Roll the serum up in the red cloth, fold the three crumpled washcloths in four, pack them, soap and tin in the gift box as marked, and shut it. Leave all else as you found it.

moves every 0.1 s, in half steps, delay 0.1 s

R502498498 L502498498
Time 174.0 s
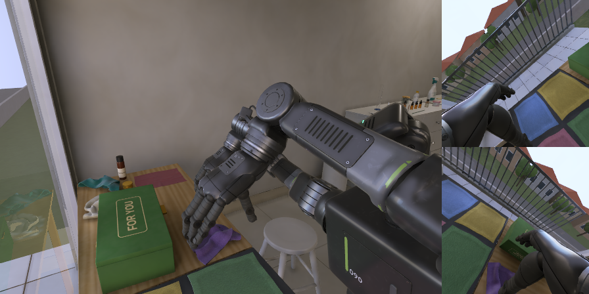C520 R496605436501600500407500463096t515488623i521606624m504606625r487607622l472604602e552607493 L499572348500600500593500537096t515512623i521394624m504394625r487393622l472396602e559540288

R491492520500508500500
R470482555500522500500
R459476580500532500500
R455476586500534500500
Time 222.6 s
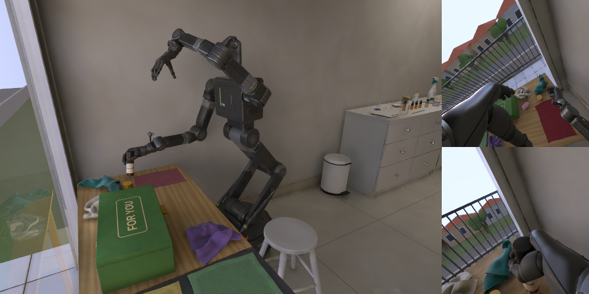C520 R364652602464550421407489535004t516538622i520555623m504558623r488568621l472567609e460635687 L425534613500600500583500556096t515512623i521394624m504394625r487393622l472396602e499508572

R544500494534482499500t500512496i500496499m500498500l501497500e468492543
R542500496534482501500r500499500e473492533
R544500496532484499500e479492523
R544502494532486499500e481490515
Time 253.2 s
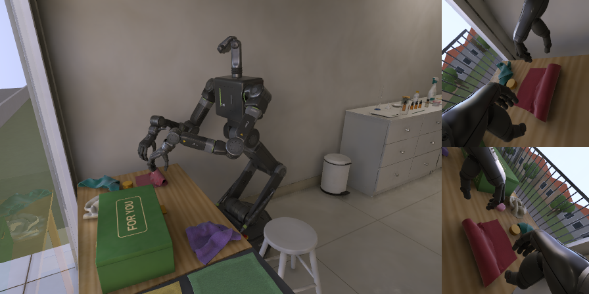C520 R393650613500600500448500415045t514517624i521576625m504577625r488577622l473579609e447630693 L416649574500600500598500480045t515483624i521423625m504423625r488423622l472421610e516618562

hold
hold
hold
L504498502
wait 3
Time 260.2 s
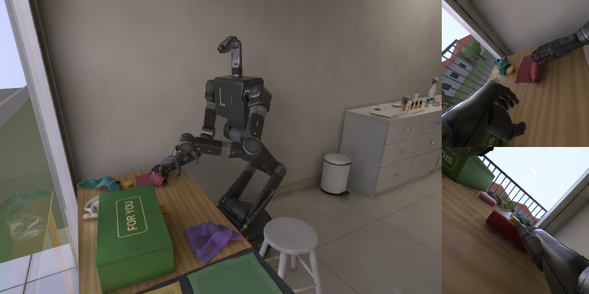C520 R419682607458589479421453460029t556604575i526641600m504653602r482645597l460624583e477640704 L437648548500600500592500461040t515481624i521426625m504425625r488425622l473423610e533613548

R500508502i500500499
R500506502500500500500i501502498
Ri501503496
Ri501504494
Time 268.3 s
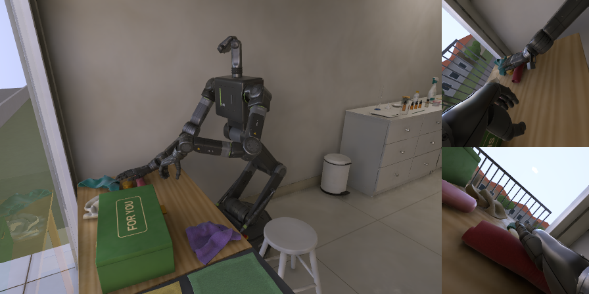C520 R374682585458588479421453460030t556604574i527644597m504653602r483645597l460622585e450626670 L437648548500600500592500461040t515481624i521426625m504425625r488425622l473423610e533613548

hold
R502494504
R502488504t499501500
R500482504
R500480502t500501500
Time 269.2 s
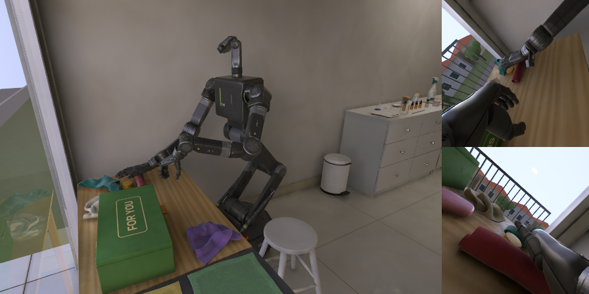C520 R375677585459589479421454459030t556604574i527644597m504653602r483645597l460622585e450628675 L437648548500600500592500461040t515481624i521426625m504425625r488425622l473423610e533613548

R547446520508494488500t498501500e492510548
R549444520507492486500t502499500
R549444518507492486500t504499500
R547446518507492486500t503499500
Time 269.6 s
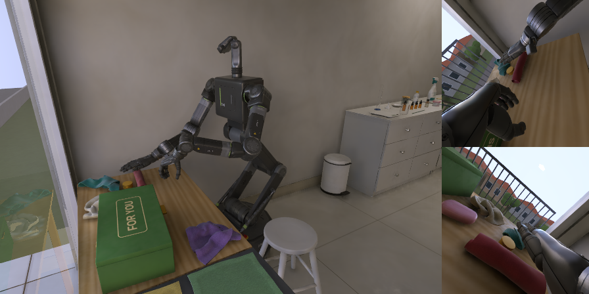C520 R385666589468593482420463453029t553605574i527644597m504653602r483645597l460622585e449629685 L437648548500600500592500461040t515481624i521426625m504425625r488425622l473423610e533613548

R549446520509492486500
R545448518508492488500
R527468513504496492500t501500500
R508486506
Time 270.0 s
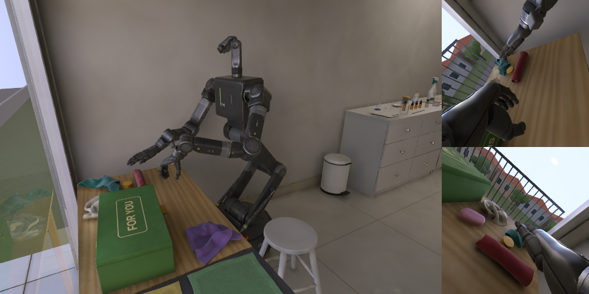C520 R395655593477596485420473447029t556604574i527644597m504653602r483645597l460622585e447629689 L437648548500600500592500461040t515481624i521426625m504425625r488425622l473423610e533613548

hold
R500498500500500500500t497501500
Rt499500500
Rt509493504i499495505m500498502r500500501
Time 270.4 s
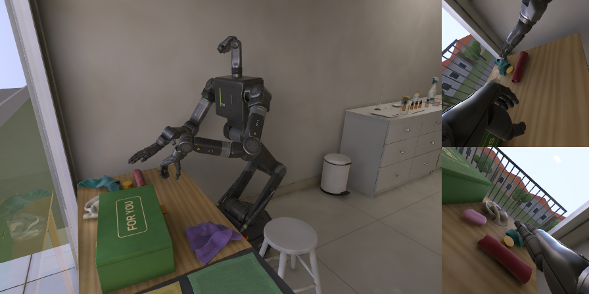C520 R395655593478597486420474446029t556604574i527644597m504653602r483645597l460622585e447629688 L437648548500600500592500461040t515481624i521426625m504425625r488425622l473423610e533613548

Rt523468520i497486514m500489510r501495506l501499502
Rt515438538i495471523m500476517r502486513l503497505
Rt482414546i495470521m499466518r504472520l507490511
Rt441412532i497479512m499466513r504473517l510484515
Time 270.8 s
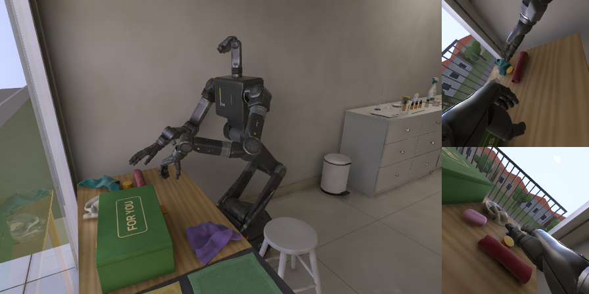C520 R396655593478597486420474446051t576564601i523624615m504637615r484636606l462621588e447629688 L437648548500600500592500461040t515481624i521426625m504425625r488425622l473423610e533613548

Rt448440514i499487506m500477507l508488510
Rt465469500m500488503r501487505l504494505
Rt488487497l502497502
R502496502500498500500t493498499i500497501m500495500r500492502l501495503 L504498496500498500500t500501500i500499500m500499500r500499500
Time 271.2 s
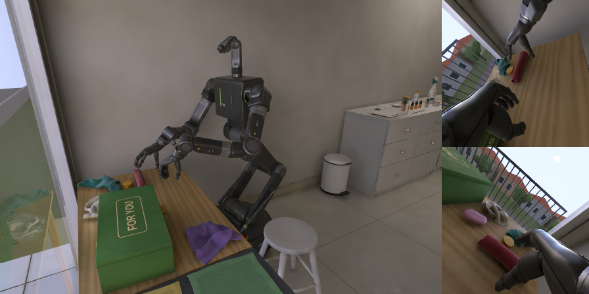C520 R395655593478597486420474446096t520491624i521605624m504608625r487610621l470608600e447629688 L437648548500600500592500461040t515481624i521426625m504425625r488425622l473423610e533613548

R510490500502494500500t496501500m500495500r500494501l501495503 L519500465500486500500
R518484497502488500500m500497500r500497500 L535502433500472500500t500502500i500498500m500498500r500498500l500499500
R524480495502484498500t499505501i500497500m500495500r500496500l501498502 L545504414500466500500m500499500
R524482495502482498500t500506501i500498500m500495500r500496500l501496502 L547504414500466500500t500502500i500498500m500498500r500498500l500498500
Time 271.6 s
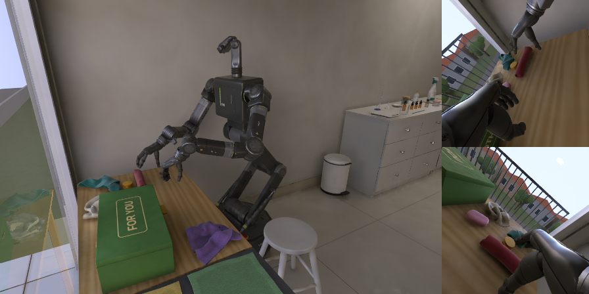C520 R398653593480597486423475441096t515491624i521601626m504603625r487603622l471603603e446628689 L442649539500600500596500474043t515482624i521424625m504424625r488424622l473422610e540613546

R524482495502484498500m500495500r500495500l501494503 L547502412498464500500m500499500
R524482497502484498500t500506500i500499499m500495500r500495500l500496502 L545502414498464500500t500502500i500498500m500498500r500498500l500498500
R524480497502484498500t500507500i500497498m500495500r500495500l500497502 L545504414500464500500
R522482497502484498500t500506499i500506498m500495500r500493500l500496502 L543504416500466500500t500502500i500498500m500498500r500498500l500498500
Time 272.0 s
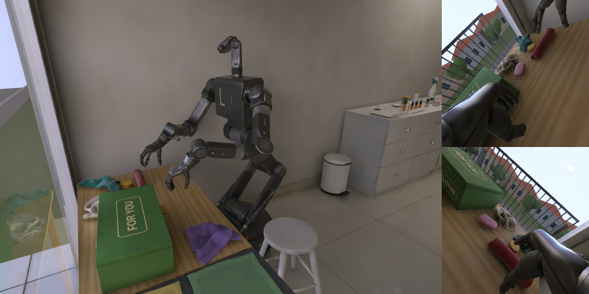C520 R403649591483597485431477432082t515499626i521594628m504597625r487598622l473595607e444627691 L452650519500600500600500500046t515484624i521422625m504422625r488422622l473420610e549611543

R524482495502484498500t500491498i500510497m500495500r500495500 L545502414498466500500
R524482495502482498500m500495500r500494500 L545502414500466500500t500502500i500498500m500498500r500498500l500498500
R524482497502482498500m500495500r500495500l500495501 L545504416500466500500i500499500m500499500
R524480497502484496500t500497500m500493500r500493500l499495500 L543502414498464500500t500502500i500498500m500498500r500498500l500498500
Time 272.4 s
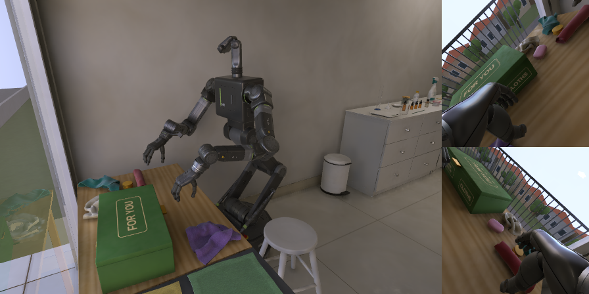C520 R408646590486598485439479423089t515493624i521603625m504590625r487591622l473590609e442626691 L461651501500600501597500525050t515485624i521421625m504420625r488420622l473418610e553609541

R524482497502484496500m500495500 L543502416498464498500i500499500m500499500
R522482497502484498500m500493500r500493500l499497499 L543500416498466498500t501502500i500498500m500498500r500498500l500498500
R522482497502484498500l500497500 L545502416498466500500r500499500
R522482497502484498500m500495500r500495500l500495500e484488501 L543502420498468500500
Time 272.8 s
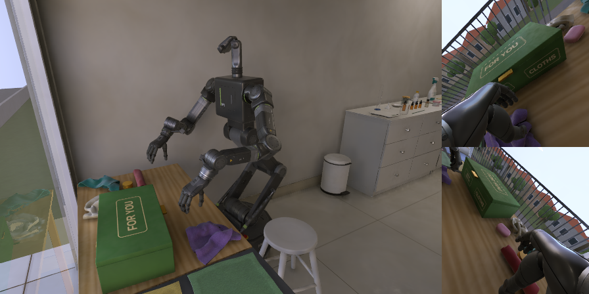C520 R413643589490598485449482416087t515491624i521603625m504583625r487583622l472584609e439624691 L471653482500600500587500549053t515487624i521419625m504419625r488418622l472416610e554607540

R514488499m500495500r500495500 L526500451500480500500t500501500
R506494502t500508502i500493502m500499500r500505500l500506500
Rt500502500i500495501m500498500r500498500l501500500 L500496502498498500500
Rt500507500i500491500m500498500l500498500
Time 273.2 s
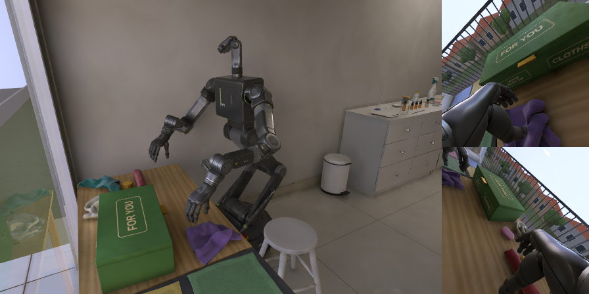C520 R416641588491599485453483413080t515494625i521600626m504579625r487581622l472584610e438623691 L475653473500600501580500560055t515488625i521418625m504418625r488418622l472415610e553606539

Rt500508499i500490499m500498500l500497500
Rt500510499i500490499l500498500
Rt500510500i500489500
Rt500512500i500487500 L500496504
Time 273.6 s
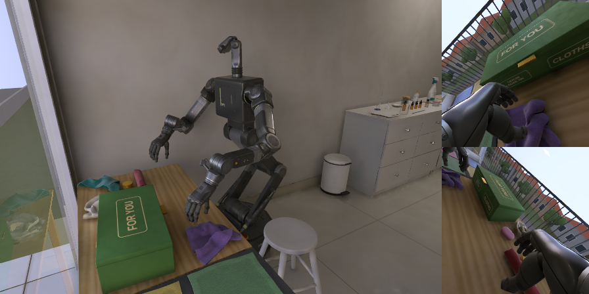C520 R416641588491599485453483413065t515503624i521590625m504577625r487578622l472581610e438623691 L475653473500600500580500560055t515488625i521418625m504418625r488418622l472415610e553606539

Rt500505500i500497500m500499499
Rt501516499i500493500m500495499 L500496504
Rt500502500i500497500m499500500
Rt500504500i500497500m500500501
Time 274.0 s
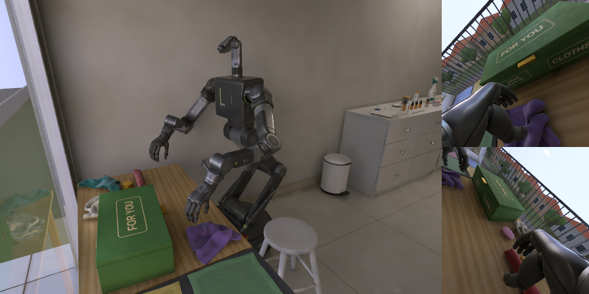C520 R416641588491599485453483413045t516517624i521579625m504574625r487578622l473579610e438623691 L475653473500600500580500560055t515488625i521418625m504418625r488418622l472415610e553606539

Rt499498500i500499500m500503501
Re514510493
Re539526482
Re559538472
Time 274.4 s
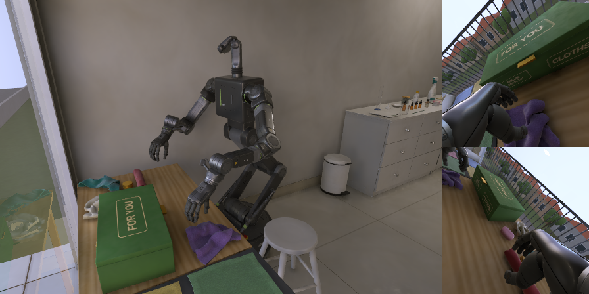C520 R416641588492599485453483413045t515517624i521577625m504577626r487578622l473579610e441625689 L475653473500600500580500560055t515488625i521418625m504418625r488418622l472415610e553606539

R500498502e569538463
Re570534459
Re572528455
Re572522453
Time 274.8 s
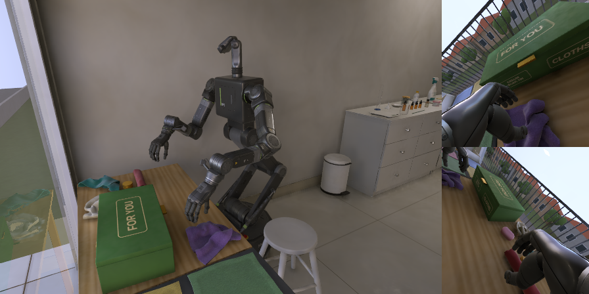C520 R416641588492599485453483413045t515517624i521577625m504577626r487578622l473579610e456633681 L475653473500600500580500560055t515488625i521418625m504418625r488418622l472415610e553606539

Re564514457
R500498504
hold
hold
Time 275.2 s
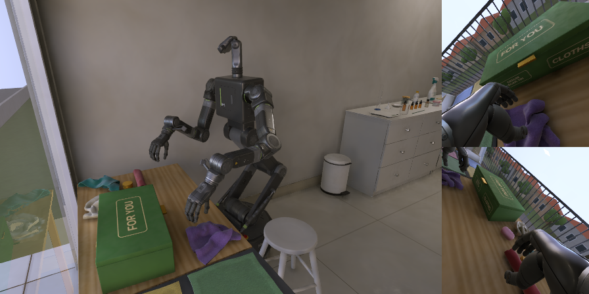C520 R416641588492599485453483413045t515517624i521577625m504577626r487578622l473579610e464634676 L475653473500600500580500560055t515488625i521418625m504418625r488418622l472415610e553606539

R500498502
hold
R490496506500502500500 L494504502500502500500t500498500i500501500m500501500r500502500l500503500
R465488521500508500500e463492519 L478518507500504500500t500493500i500504500m500502500
R443484532500514500500e435484537 L466530509500506500500t500496500m500505500r500504500
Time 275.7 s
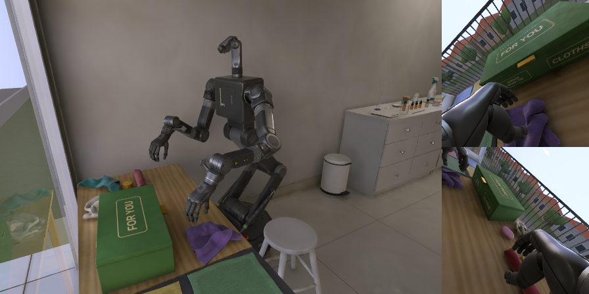C520 R414640589491599485452483414045t515517624i521577625m504577626r487578622l473579610e461634678 L474654473500600500581500559054t515488625i521419625m504418625r488419622l473417610e551606539

R435482537500516500500e428478545 L460536512500508500500t500493499i500504500m500503500l500503500
R437482537498516500500e434474543 L462536509500508500500t500499500i500501500l500500499
R439482534498516500500e439472538 L464536509498508500500i500501500m500501500r500504500l500504500
R449484530500512500500e457478526 L472534507498506500500t500491499i500506499m500504499
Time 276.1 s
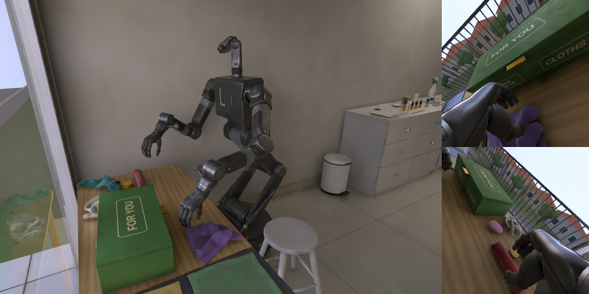C520 R400637596489598486442482420045t515517624i521577625m504577626r487578622l473579610e447628687 L466662475500600500584500554044t515482624i521423625m504422625r488422622l472420609e541607541

R475490517500506500500 L486528505t500499500i500502500m500502500r500502500l500502500
L498524502t500496500i500502500r500501500l500501500
L504524502t500503500m500501500
L502524502t500502500
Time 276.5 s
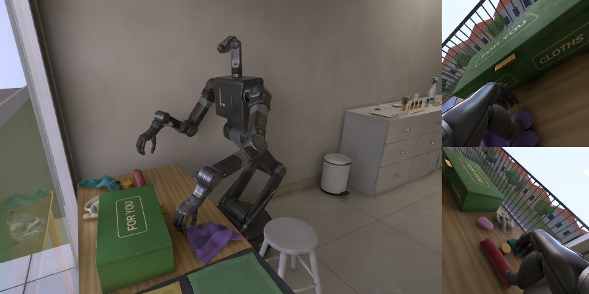C520 R395636599489598487439483423045t515517624i521577625m504577626r487578622l473579610e445627688 L463669475500600500585500553039t515478624i521425625m504424625r488425622l472422609e538608542

L500524504
R500500502 L498518504
L500510502
hold
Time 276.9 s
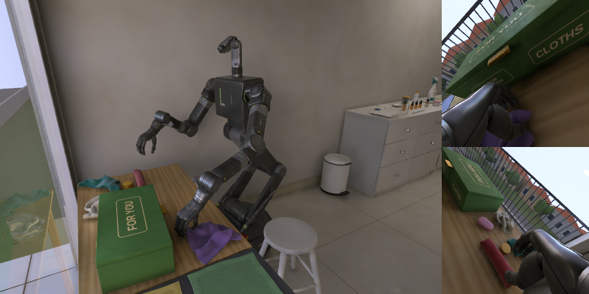C520 R395636599489598487439483423045t515517624i521577625m504577626r487578622l473579610e445627688 L463674476500600500585500553040t515480624i521426625m504425625r488425622l472423609e535608543

hold
Lr500504500l500504500
Lt500494500i500503500m500501500r500505500l500506500
Lt500499500i500501500r500502500l500501500
Lt500496500i500502500r500503500l500503500
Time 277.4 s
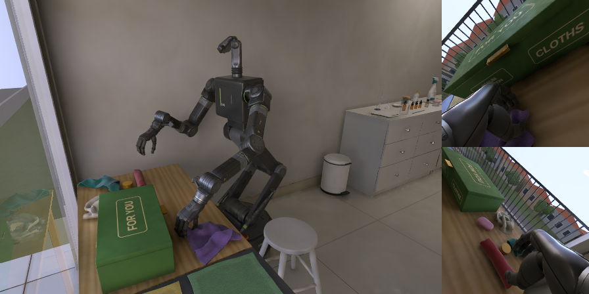C520 R396636599489598487439483423045t515517624i521577625m504577626r487578622l473579610e445627688 L463674476500600500585500553037t515478624i521427625m504426625r488429622l472427609e535608543

Lt501490498i500505499m500504500r500503500l500503500
Lt500500501i501500500m500499500r499500500l500501500
Lt500494499i500503500m500502500r500502500l500502500
Lt501488497i500507499m500504499r500503500l500503500
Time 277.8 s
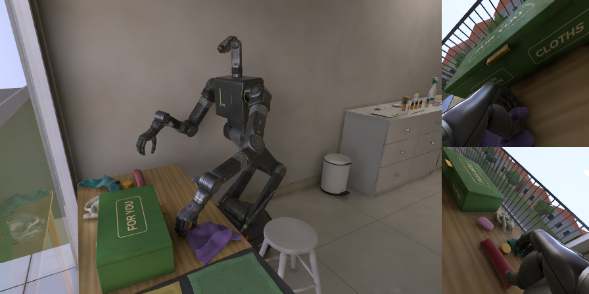C520 R395636599489598487439483423045t515517624i521577625m504577626r487578622l473579610e445627688 L463674475500600500585500553030t516474624i521430625m504427625r487430622l472429609e535608543

Lt502477492i499513497m500508498
Lt502477492i499513497m500508498r500503500l500503500
Lt502482493i500511497m500507499r500503500l500503500
Lt501490497i500509498r500503500l500503500
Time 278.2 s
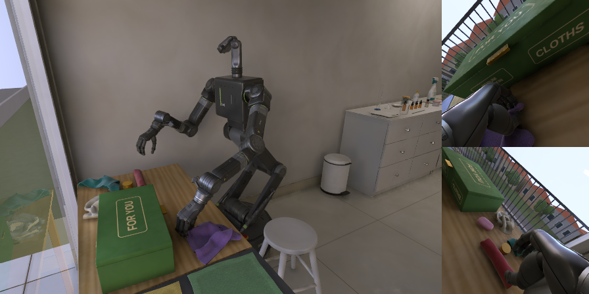C520 R395636599489598487439483423045t515517624i521577625m504577626r487578622l473579610e445627688 L463674475500600500585500553005t517456619i520438623m504435623r488434622l472432609e535608543

Lt501488495i500511497m500505499r500504500l500504500
Li499512496m500505499r500504500l500504500
Lt501486494i499514496m500506499r500504500l501504500
hold
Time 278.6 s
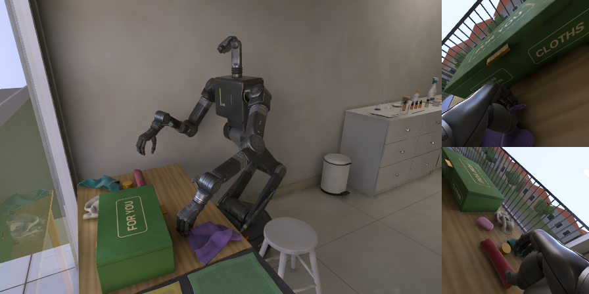C520 R395636599489598487439483423045t515517624i521577625m504577626r487578622l473579610e445627688 L463674475500600500585500553002t517455619i521438624m504438623r488439622l472437609e535608543

Lt502485493i500515495m500505498r500502500l500502500
Lt502484493i500516495m500506498r500503500l500502500
Ll500502500
Lm501506498
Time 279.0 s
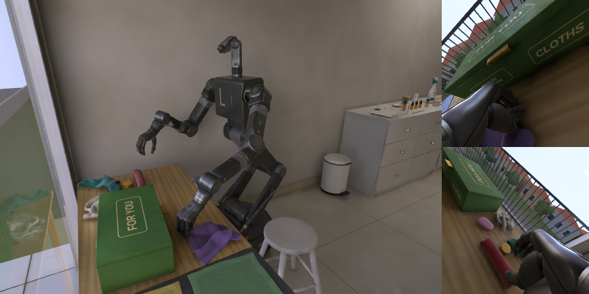C520 R395636599489598487439483423045t515517624i521577625m504577626r487578622l473579610e445627688 L463674475500600500585500553001t517455620i522439625m504439624r488442622l472440610e535608543

Lt501483492i498517494m501507498r500502500l500502500
Lt501482492
Ll500502500
Lt502481491i499518493m500507497r500501500
L500494504m500508497r500501500
L498484508l500501500
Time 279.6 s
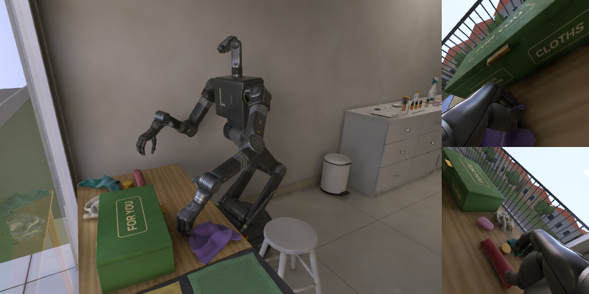C520 R395636599489598487439483423045t515517624i521577625m504577626r487578622l473579610e445627688 L463674476500600500585500553000t517455621i521439626m504440625r487444622l472443609e536608543

L496476512r500501500
L497474514
L497474514
L497472514
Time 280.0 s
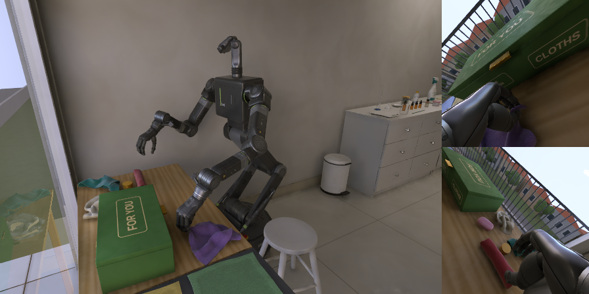C520 R396636599489598487439483423045t515517624i521577625m504577626r487578622l473579610e445627688 L462669478500600500585500553000t517455621i521439626m504440625r487445622l472443609e539609543

L498478512
L500488506
L500494502
hold
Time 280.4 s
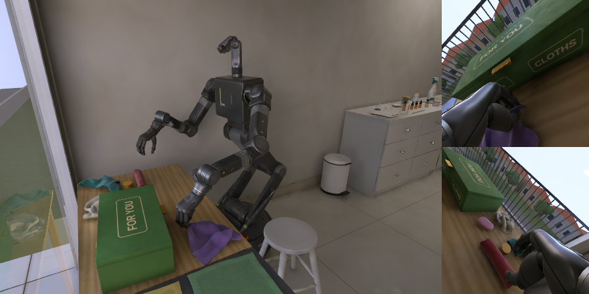C520 R395636599489598487439483423045t515517624i521577625m504577626r487578622l473579610e445627688 L462667479500600500585500553000t517455621i521439626m504440625r487445622l472443609e540609543

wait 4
R502498504
Li499519493
hold
Lr500501500
Lt502480490m501508497l500501500
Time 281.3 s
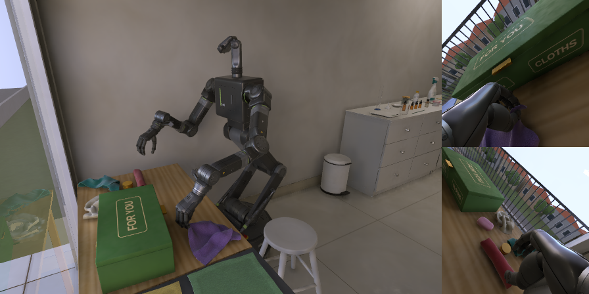C520 R396636599489598487439483423045t515517624i521577625m504577626r487578622l473579610e445627688 L462667479500600500585500553000t517455621i522439626m504441625r487446622l472443609e540609543

L498496506500502500500
L487490527500508500500
L476482551500514500500
L469478565500516500500t501480490m500508496
L469478569500516500500
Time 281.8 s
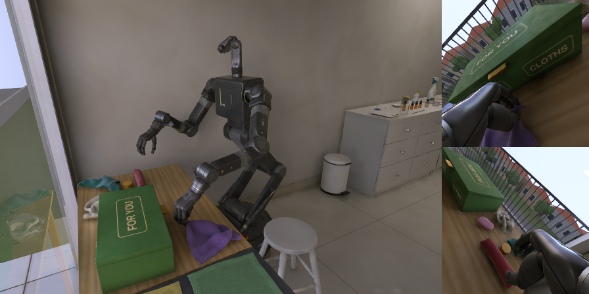C520 R396636599489598487439483423045t515517624i521577625m504577626r487578622l473579610e445627688 L458665486500600500588500547000t518455621i522439626m505441625r487446622l472444609e542611544

L469480567500516500500
L469480567500518500500
L467480567500518500500
L467478567502518500500
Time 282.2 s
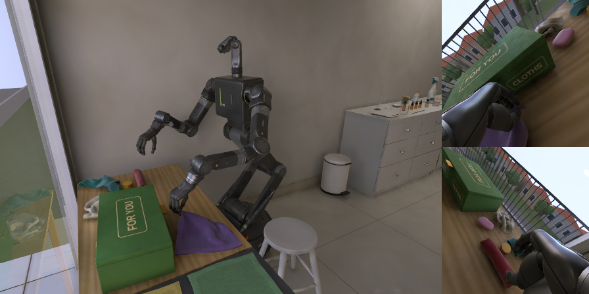C520 R396636599489598487439483423045t515517624i521577625m504577626r487578622l473579610e445627688 L452661500500600499593500536000t518455621i522439626m504441625r487446622l472444609e542613546

L467478567502518500500
L469478565500516500500
L470492563500514500500
L472506563500512500500
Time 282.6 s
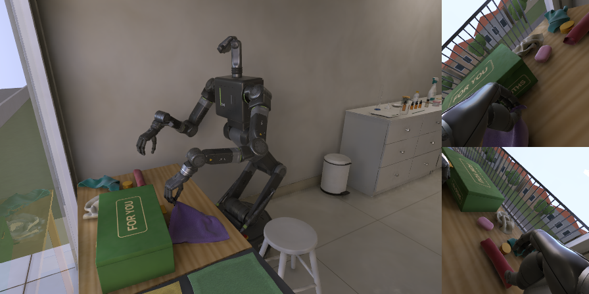C520 R396636599489598487439483423045t515517624i521577625m504577626r487578622l473579610e445627688 L445657513500600500597500524000t518455621i522439626m504441625r487446622l472444609e539615547

R500498502 L474514561500510500500e490510512
L474514559500510500500
L474512559500510500500
L474512561500510502500
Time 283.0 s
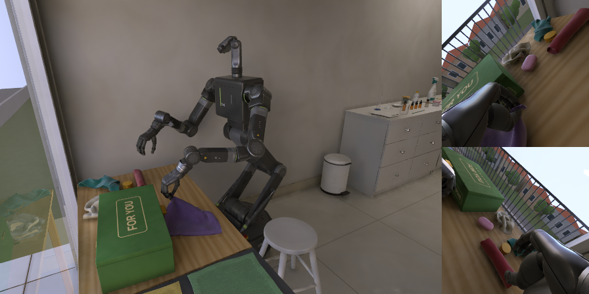C520 R396636599489598487439483423045t515517624i521577625m504577626r487578622l473579610e445627688 L439660526501600500599500516000t518455621i522439626m504441625r487446622l472444609e537617550

L476514561500510502500
L476514559500510500500
L474514561500510500500
L474514559500510500500
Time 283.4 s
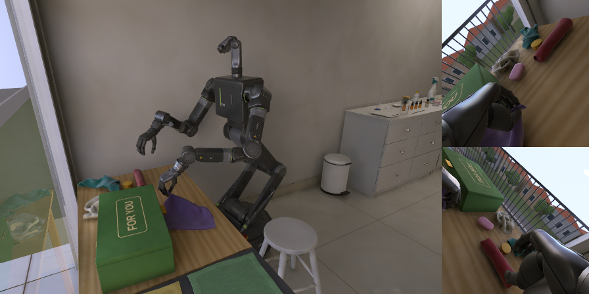C520 R396636599489598487439483423045t515517624i521577625m504577626r487578622l473579610e445627688 L433664539500600500600500509000t518455621i522439626m504441625r487446622l472444609e533620555

L474514559500510500500
L474514561500510500500
L476514559500510500500
L476514559500510500500
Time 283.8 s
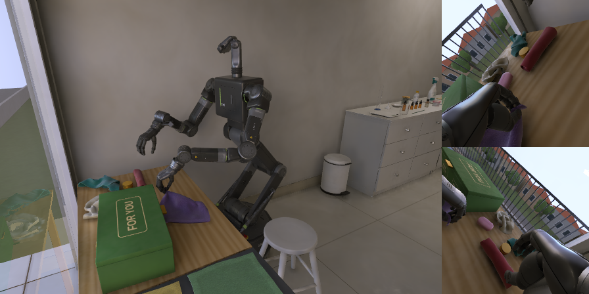C520 R395636599489598487439483423045t515517624i521577625m504577626r487578622l473579610e445627688 L427667551500600500600500502000t518454621i522439626m504441625r487446622l472444609e528622560

L474512559500510500500
L476512557500510500500
L486508539
L497502514
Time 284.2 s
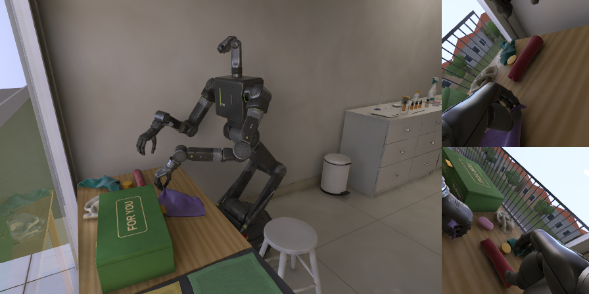C520 R395636599489598487439483423045t515517624i521577625m504577626r487578622l473579610e445627688 L422670563501600500600499494000t518454621i522439626m504441625r487446622l472444609e523623564

hold
L502498500
hold
hold
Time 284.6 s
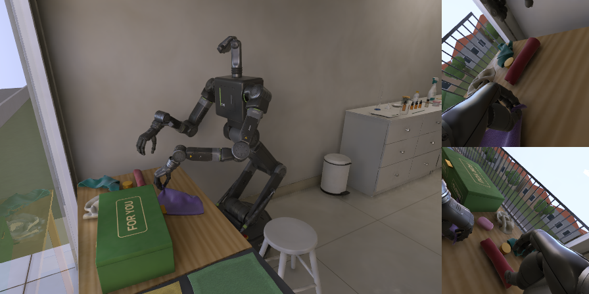C520 R395636599489598487439483423045t515517624i521577625m504577626r487578622l473579610e445627688 L422671564500600500600500495000t518454621i522439626m504441625r487446622l472444609e523623564

L502498500
hold
hold
L502498500
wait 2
L497504514
L491510526
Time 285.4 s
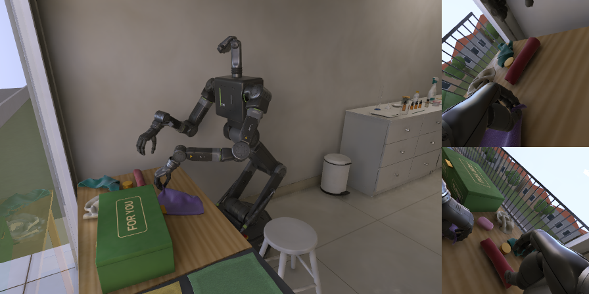C520 R395636599489598487439483423045t515517624i521577625m504577626r487578622l473579610e445627688 L422671565500600500600500495000t518454621i522439626m504441625r487446622l472444609e523624565

L487512535
L487510533
L493506520t499487495i498516495m500506498r500499500l500499500
L500500508t498502501i498507498m500501500r500495500l500495500
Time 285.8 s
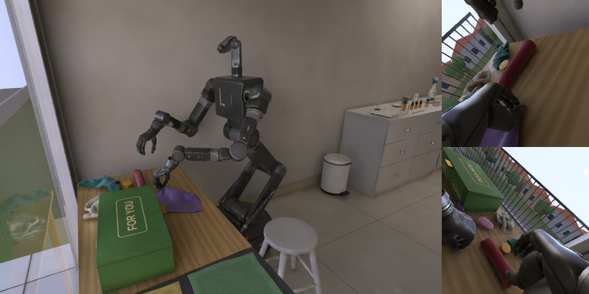C520 R395636599489598487439483423045t515517624i521577625m504577626r487578622l473579610e445627688 L419674571500600500600500494000t518455621i522439626m504441625r487446622l472444609e521625568

Lt497512503i499501499m500498500r500492500l500494500
L502498500t497513503i499500499m500497500l500494500
Lt497512502m500497500l500496500
hold
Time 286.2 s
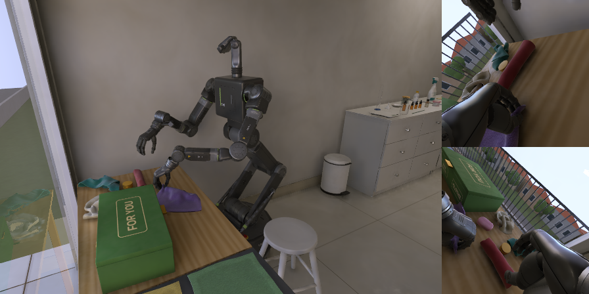C520 R395636599489598487439483423045t515517624i521577625m504577626r487578622l473579610e445627688 L419674571500600500600500494013t515467624i521439625m504439625r487438622l472438609e521625568

Lt500501500
Lt500501500i500497500m500498500r500497500l500497500
Lt501502500m500497500l500496500
Lt500502500i500497500
hold
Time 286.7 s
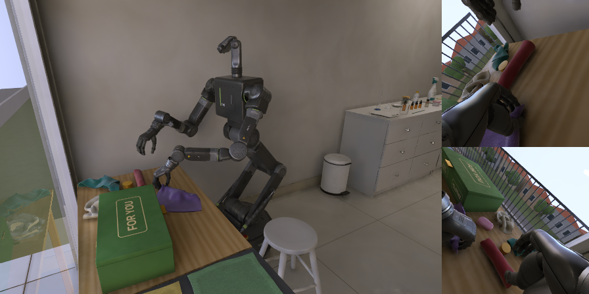C520 R395636599489598487439483423045t515517624i521577625m504577626r487578622l473579610e445627688 L419674571500600500600500494019t515470624i521436625m504436625r487436622l472434610e521625568

Lt500502500i500498500m500498500r500498500l500498500
Lt500504500i500496500m500496500r500496500l500496500
hold
hold
L502496500t500502500i500498500m500498500r500498500l500498500
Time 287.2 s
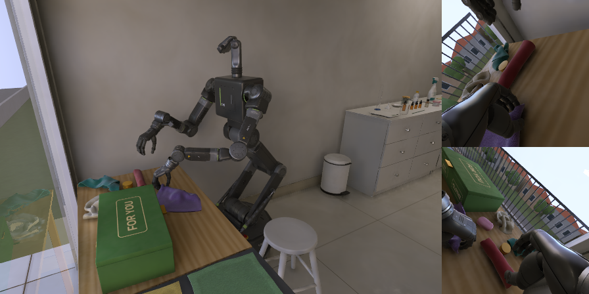C520 R395636599489598487439483423045t515517624i521577625m504577626r487578622l473579610e445627688 L419674571500600500600500494027t515474624i521432625m504432625r487432622l472429610e521625568

L504482498t500503500i500497500m500497500r500497500l500497500
L506468498t500502500i500498500m500498500l500498500
L506460496t500504500i500496500m500496500r500496500l500496500
L508460492
